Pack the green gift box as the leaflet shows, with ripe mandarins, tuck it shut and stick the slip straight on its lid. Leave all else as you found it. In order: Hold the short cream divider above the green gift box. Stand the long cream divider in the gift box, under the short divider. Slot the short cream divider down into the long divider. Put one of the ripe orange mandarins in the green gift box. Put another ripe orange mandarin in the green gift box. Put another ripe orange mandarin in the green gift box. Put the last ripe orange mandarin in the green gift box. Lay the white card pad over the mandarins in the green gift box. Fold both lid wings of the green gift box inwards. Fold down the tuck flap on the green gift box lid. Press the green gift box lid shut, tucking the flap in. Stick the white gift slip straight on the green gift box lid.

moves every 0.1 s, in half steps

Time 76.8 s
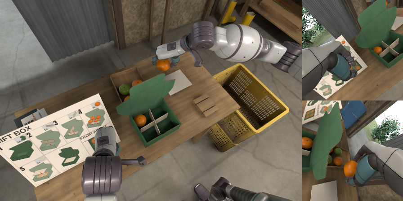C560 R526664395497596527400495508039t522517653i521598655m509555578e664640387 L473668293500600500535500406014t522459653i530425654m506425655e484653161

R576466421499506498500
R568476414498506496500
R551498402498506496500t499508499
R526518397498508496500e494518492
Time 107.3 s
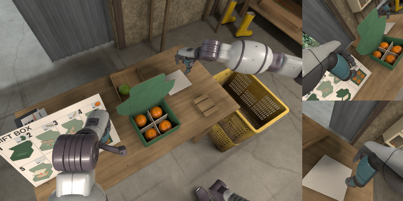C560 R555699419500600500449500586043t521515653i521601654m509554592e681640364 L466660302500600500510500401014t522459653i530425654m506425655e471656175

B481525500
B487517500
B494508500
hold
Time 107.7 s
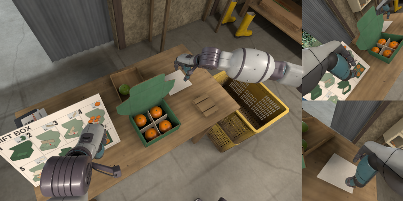C560 R553699409500600501449499586043t521515653i521601654m509554592e679640355 L464659291500600500510500401014t522459653i530425654m506425655e469656166

hold
hold
hold
hold
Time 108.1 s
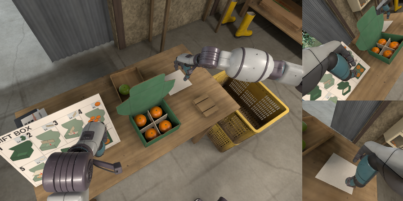C560 R554700410500600500449500586043t521515653i521601654m509554592e679640355 L464660293500600500510500401014t522459653i530425654m506425655e469656166

hold
hold
hold
L501500502
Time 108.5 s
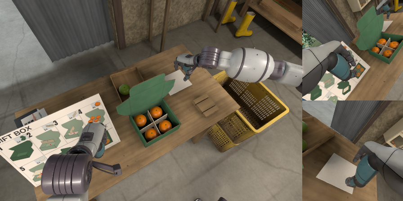C560 R553700410500600500449500586043t521515653i521601654m509554592e679640355 L464660293500600500510500401014t522459653i530425654m506425655e469656166

hold
Rt500499500i500502500m500500501
Rt500488501i501515498m499503511
Rt499471498i503535491m498524535
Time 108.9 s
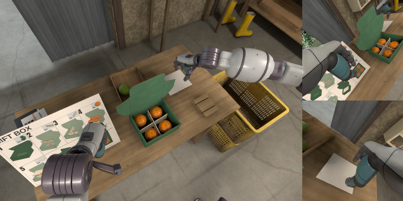C560 R553700410500600500449500586049t521511654i521606654m508555596e679640355 L464660292500600500510500401014t522459653i530425654m506425655e469656166

Rt498454486i507543484m497571544
Rt500456478i507537482m498593525
Rm499575501
Rt501489489i502512491m500537491
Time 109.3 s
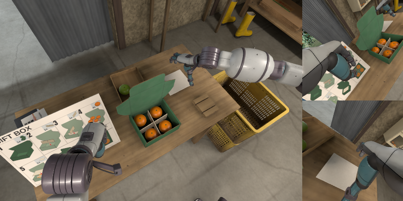C560 R553700410500600500449500586119t521459635i529654635m505647637e679640355 L464660293500600500510500401014t522459653i530425654m506425655e469656166

Rt500496495i501506495m501514494
hold
R498508501t500503501i501498503m500498503
R497524504t500506506i500493507m500493507
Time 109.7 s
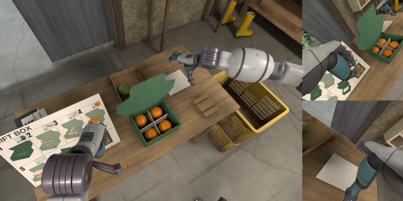C560 R553700410500600500449500586119t521457631i530659631m506659633e679640355 L464660293500600500510500401014t522459653i530425654m506425655e469656166

R495542507t500509509i500490509m500490509
R494550510t500511509i500489509m500489509
R495550507t500506504i500495504m500494504
R496548506t500501501i500496503m500496503
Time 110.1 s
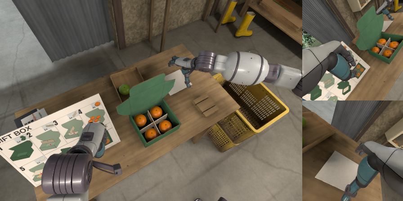C560 R552709411500600500449500586119t521468641i530647642m506647643e676644354 L464660293500600500510500401014t522459653i530425654m506425655e469656166

R497542504t500499500i500498502
R499538503t500500501i500498502
R500534500t500502501
R500534500t500503501
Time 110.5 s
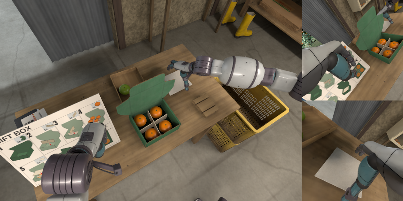C560 R552717412500600500449500586119t521469642i530645644m506646645e675648352 L464660293500600500510500401014t522459653i530425654m506425655e469656166

R500528500t500500499i500498501m500499501e496506497
Rt501500500i501500500
R500504500t500501501i500501500m499500500
Ri500501500m500500499
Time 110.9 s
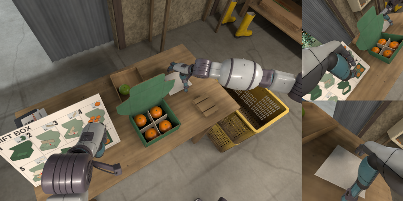C560 R552720412500600500449500586119t522470642i530645644m506645645e674648352 L464660293500600500510500401014t522459653i530425654m506425655e469656166

Rt500502501i500497502m500497502
Rt500505503i500493504m500493505
Rt500508505i500491506m500491507
Rt500510506i500490506m500490506
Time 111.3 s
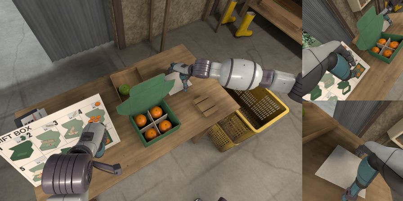C560 R552721412500600500449500586119t521475646i530639648m506639650e674648352 L464660293500600500510500401014t522459653i530425654m506425655e469656166

Rt500509505i500489506m500489505
Ri500489504m500489502
Rt500501500i500499500m500501500
Rt500506501i500499500m500502499
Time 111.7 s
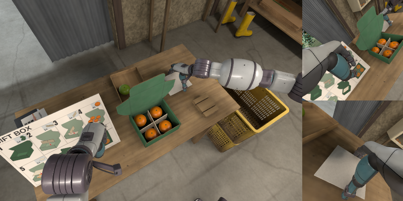C560 R552721412500600500449500586119t521479648i530631653m506630654e674648352 L464660293500600500510500401014t522459653i530425654m506425655e469656166

Rt500509502i500499500
Ri500497501m500499500
Ri500494502m500496501
Rt500503501m500495501
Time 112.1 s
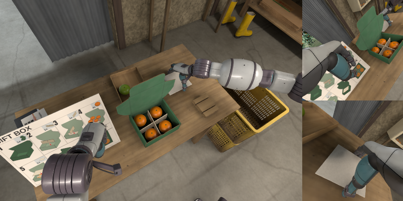C560 R552721412500600500449500586119t522484650i530635651m506634653e674648352 L464660293500600500510500401014t522459653i530425654m506425655e469656166

R500492500t499503501i500492503 L502500508501502502500t500503500i500497500m500497500
R500472500i500493502 L507496530505508504500t500504500i500496500m500496500
R500448500502500499500 L512492554509516509500
R503430496503496496500 L517488577514524515500
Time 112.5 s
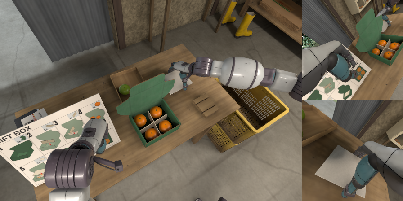C560 R552715412500600501449499586119t522482650i530633652m506633653e675647353 L465659298497600503505503400021t521462653i530422654m506421655e469657170

R514428484505492493500 L521488586516530519500
R533432459510486488500e543458509 L520490584518532518500
R550444432513482486500 L518492574518534518500
R556456413516484487500 L516496562518534518500
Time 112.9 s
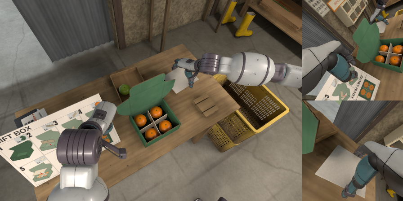C560 R557702405506599508442497581119t521482650i530633652m506633653e683639354 L468657315487598515482513402022t521463653i530421654m506421655e470659182

R553468401513486491500 L513496552517534516500
R540474394513490495500 L511500544514534515500
R529478389513492500500 L508502541514536515500
R510478387513496503500e526500489 L507504537514538515500
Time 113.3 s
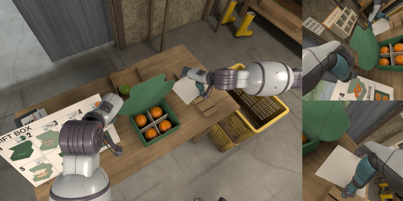C560 R566696385508598519436490576119t521482650i530633652m506633653e695636351 L471657325482594529458519412022t521463653i530421654m506421655e470659187

R492476387512498505500e504512494 L507506530514538513500
R474474392512500510500e482528496 L503504523511536512500
R458474396511500512500e461546495 L503508519509538513500
R442472404509502513500e440558497 L503506519509538513500
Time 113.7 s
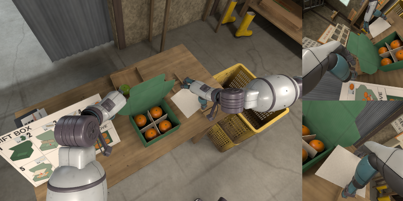C560 R562691364502596528436480574119t521482650i530633652m506633653e693641350 L472657331483589541434521428022t521463653i530421654m506421655e470659191

R430474412509504513500e423564494 L504506516508538512500
R421478421508506516500e409568493 L501506515505538511500
R413480430509506518500e401570487 L501506511505540511500
R409486436509506518500e395570484 L500508509503540510500
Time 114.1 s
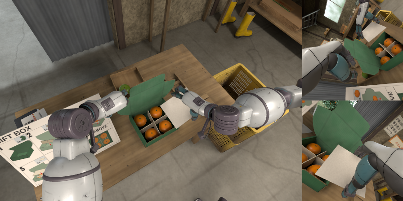C560 R547686348492594534442468575119t521482650i530633652m506633653e676654348 L473659334488586550416518449022t521463653i530421654m506421655e470657196

R404490444509506518500e394564478 L500504509503540510500
R402500453508506520500e400560472 L499502507500540509500
R410514465507506523500e419554469 L499506507498540510500
R436526481506506521500e450542472 L498504505498540510500
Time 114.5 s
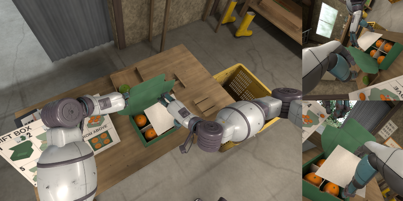C560 R527685338481590539451457575119t521482650i530633652m506633653e656666343 L473659336497585553404513475022t521463653i530421654m506421655e469654204

R463528494506506515500 L501502506497540511500
R486516503 L500500504496540509500
R496506500502500504500 L503502505494540510500
L500502504494540510500
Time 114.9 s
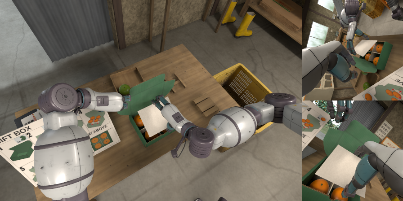C560 R522688338476587542456452576119t521482650i530633652m506633653e653670340 L473660336507586551400506503022t521463653i530421654m506421655e469648213

L500502504491540509500
L499502503489540510500
L498502505489538510500e500452556
L498500505489538510500e491436549
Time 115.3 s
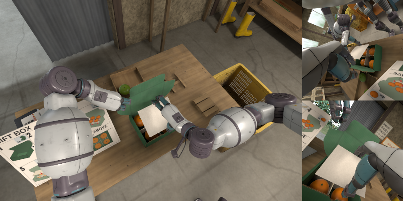C560 R522689338476587542456451575119t521482650i530633652m506633653e653670340 L473660337515589543405501530022t521463653i530421654m506421655e469640225

L500500504488538511500e488422547
L500498504488538511500e490414546
L500500504487538509500e496416549
L500500504485538510500e502418553
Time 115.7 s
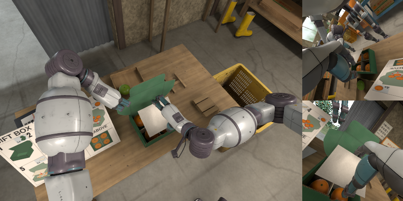C560 R522688338476587543456451575119t521482650i530633652m506633653e653670340 L473660337519593532416499554022t521463653i530421654m506421655e467624234

L502502504483538511500e509424556
L503500505486536512500e516428557
L501500506485532510500e520432553
L502500504488526508500e518436545
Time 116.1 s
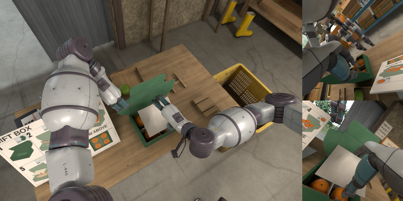C560 R522688338476587543456451575119t521482650i530633652m506633653e653670340 L473661338519597517432500574022t521463653i530421654m506421655e469610245

R502502499 L501502502490518507500e514452531
hold
hold
L500502500500500500500
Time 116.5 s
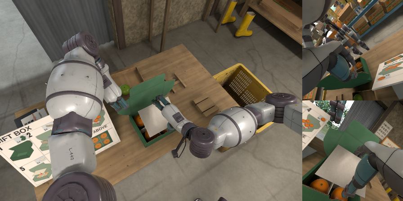C560 R522689338476587542456451575119t521482650i530633652m506633653e653670340 L473661337517598511438502579022t521463653i530421654m506421655e471604249

hold
Rt498504501i499494502m501497501 L500500500
hold
hold
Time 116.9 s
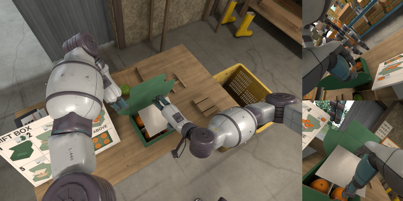C560 R522689338476587542456451575119t521482650i530633652m506633653e653670340 L473661337517598511438502579022t521463653i530421654m506421655e471604249

L500500500
L500502500
hold
hold
Rt500504500
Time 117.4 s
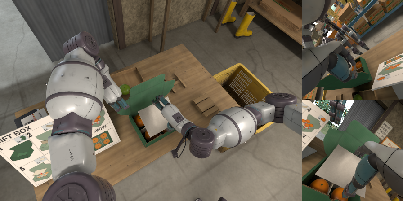C560 R522689338476587542456451575119t520482650i530633652m506633653e653670340 L473661337517598511438502579022t521463653i530421654m506421655e471604249

hold
R493508508
R486520516
R480530522499498498500 L500500500
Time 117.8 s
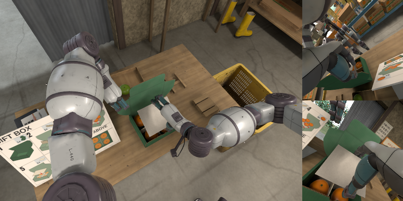C560 R521690339476587542456451575119t521482649i530633652m506633653e653670340 L474661337517598512438502579022t521463653i530421654m506421655e471604249

R480532522
R486530516
R496530509
R499530503e506502499
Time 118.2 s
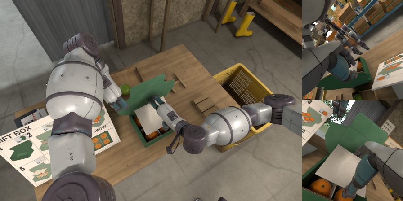C560 R518696342476588542455452575119t521482649i530633652m506633653e652671339 L473661337517598512438502579022t521463653i530421654m506421655e471604249

R501528502t500503501i500495502m500497500
R500518500t500501500i500498501m500499500
Rt500500499i500500499m500501500
Rt500500499i500501500m500501500
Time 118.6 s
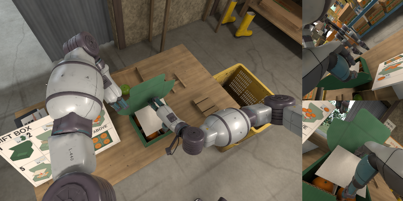C560 R518700342476588542455452575119t521481648i530634651m506633653e653672338 L474661337517598512438502579022t521463653i530421654m506421655e471604249

Rt500499499i500501499m500501499
Ri500501499m500501499
Rt500499500m500501499
Ri500502499m500502499
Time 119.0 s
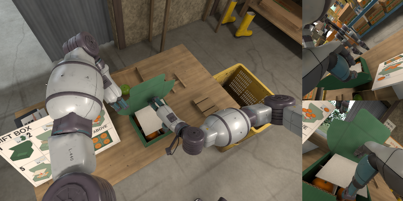C560 R518700342476588542455452575119t521480647i530635650m506635652e653672338 L473661337517598512438502579022t521463653i530421654m506421655e471604249

Rt500499500m500503498
R500482500i500501499
R501460497500498500500
R503442496499496498500i500501500
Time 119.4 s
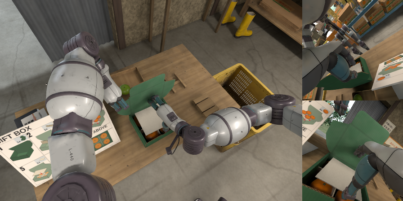C560 R518697342476588542455452575119t521479647i530636649m506638650e653671339 L473661337517598511438502579022t521463653i530421654m506421655e471604249

R504444495499490494500i500501500m500499501e499472525
R503450496501482488500t500503502i500497502m500495503e507460535
R502458499503472483500t500507504i500493504m500492504e514450540
R503464501503466480500t500509505i500491505m500490503e522446538
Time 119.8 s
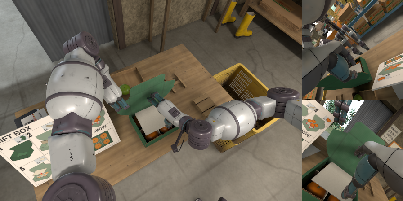C560 R519687341478589540443455569119t521482649i530634651m506633653e654664345 L473661337517598512438502579022t521463653i530421654m506421655e471604249

R505466502503464480500t500510504i500489503m500490501e525442539
R505466502502464481500t500510502i500489502m500489500e526440538
R505468502502464481500t500509501i500491500m500489500e525440536
R505470504502464481500i500496498m499490500e525440532
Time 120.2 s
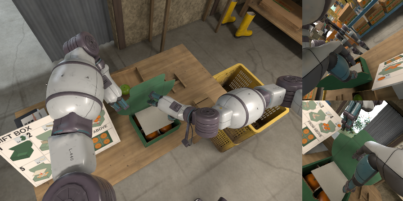C560 R520680342480591537422462551103t522495653i530618657m506619654e658653352 L474661337517598511438502579022t521463653i530421654m506421655e471604249

R507472505503464483500t500505500m499490500e524440530
R507472505503464483500t500507500i500497499m500490500e524438530
R508474507503464483500t500509500i500493500m500489500
R506472508503462483500t500510500i500491500m500489500
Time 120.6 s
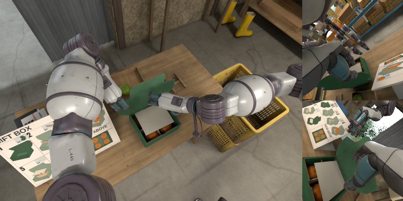C560 R521675342483592536408472529085t522503653i530612655m506605654e663641358 L474662337517598511438502579022t521463653i530421654m506421655e471604249

R508474507503462483500t500510500i500490500m500489500
R509476509503462483500t500510500i500490500m500489500
R510476511502462486500t500510500i500489500m500489500
R510476511502462486500t500510500i500489500m500490500
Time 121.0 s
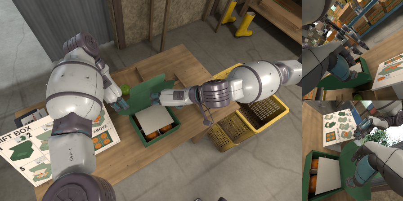C560 R523670344484593534402482503059t521516653i530598655m506591654e667629362 L473661337517598511438502579022t521463653i530421654m506421655e471604249

R510478511502462486500t500510500i500489500m500490500
R511478512504462487500t500510500i500489500m500495500
R511478512503462487500t500510500i500490500m500495500
R512480514503462487500t500511500i500494500e507450510
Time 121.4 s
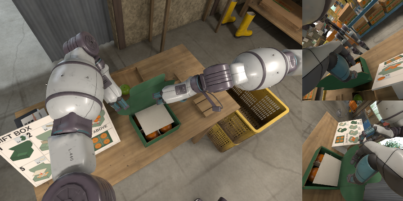C560 R525665346484593533403492477034t521528654i530584655m506582654e669620365 L473661337517598512438502579022t521463653i530421654m506421655e471604249

R510478515503462487500t500504500i500495500
R511480517503462489500t500505500
R513482516502460490500t500502499i500497499m500499500
R514484518502460490500t500501500i500499500m500499500
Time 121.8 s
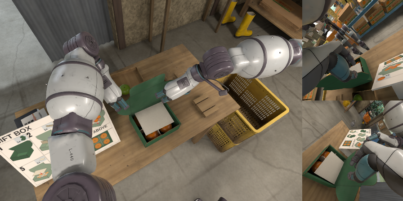C560 R528661349482593531413499452024t522535653i530579655m506579654e670612366 L474662337517598511438502579022t521463653i530421654m506421655e471604249

R514482520502460490500t500501500m500501500
R514484520503462492500m500501500
R515484521503460492500
R514484522504460494500
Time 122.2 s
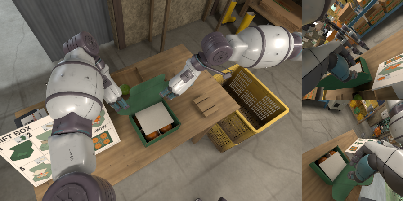C560 R531658352479594528429505430023t522536653i530579655m506580654e670609367 L473661337517598512438502579022t521463653i530421654m506421655e471604249

R515486524502460495500
R515488524502460495500
R515490526500460496500e484492504
R515490528501460497500
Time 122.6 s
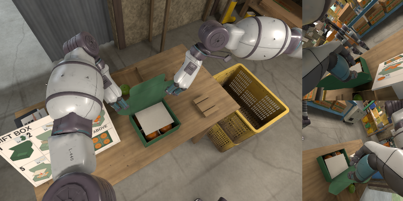C560 R533655357474594523452508413023t522536653i530579655m506580654e668609367 L474661337517598512438502579022t521463653i530421654m506421655e471604249

R515490530499460498500
R514492531500460500500
R515494533498460501500
R514498536498460501500
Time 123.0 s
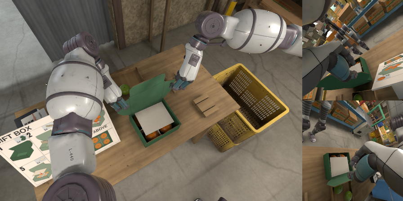C560 R536653363468594514478507403023t522536653i530579655m506580654e664609367 L474661337517598512438502579022t521463653i530421654m506421655e471604249

R513498538496460502500
R513502538496460502500
R512506541496462505500e471500504
R510510542494462505500
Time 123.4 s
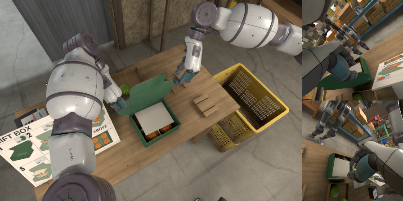C560 R539653370463593502505504400023t522536653i530579655m506580654e659610368 L473661337517598512438502579022t521463653i530421654m506421655e471604249

R508514543492462506500
R506518542492462506500
R501526542493464508500
R497530533495470507500
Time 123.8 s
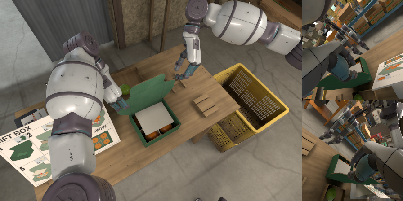C560 R540656378459590486531499405023t522536653i530579655m506580654e651613368 L474661337517598512438502579022t521463653i530421654m506421655e471604249

R495532521494478505500
R493522508496488502500
hold
hold
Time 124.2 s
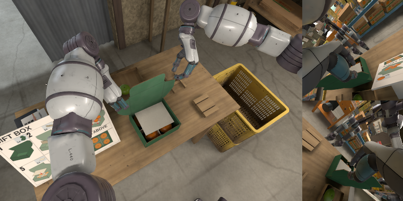C560 R539661380459588478541497409023t522536653i530579655m506580654e645615368 L473661337517598511438502579022t521463653i530421654m506421655e471604249

R502500499
hold
hold
R495520494e497502499 L501518506e506492508
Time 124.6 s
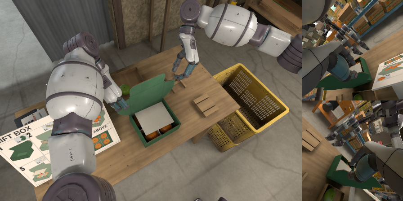C560 R539661380459589479541497409023t522536653i530579655m506580654e645615368 L474661337517598512438502579022t521463653i530421654m506421655e471604249

R490538489e494510496 L502536513e511490517
R486548487e489518497 L503548514e514500520
R486546489e487520497 L504548512
R484542490 L506542508
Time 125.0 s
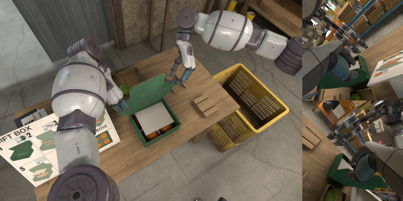C560 R537669378459589479541497409023t522536653i530579655m506580654e644618367 L474670340518598511438502579022t521463653i530421654m506421655e474604252

R482534491 L505536506
R490520494 L503522501
R496508497 L502508499
hold
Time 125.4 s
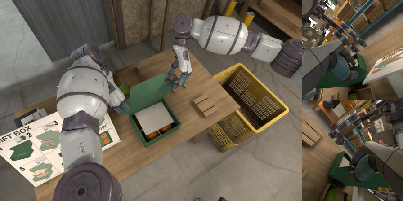C560 R534674377459589479541497409023t522536653i530579655m506580654e642620366 L475674340517598511438502579022t521463653i530421654m506421655e474607253

Rt500502500i500497500m500498500 Lt500498500i500501500m500502500
Rt500506500i500494500m500495500 Lt500495500i500505500m500505500
Ri500494500m500495500 Lm500505500
Rt499505500i500494500m500495500 Lt500496500i500505500m500505500
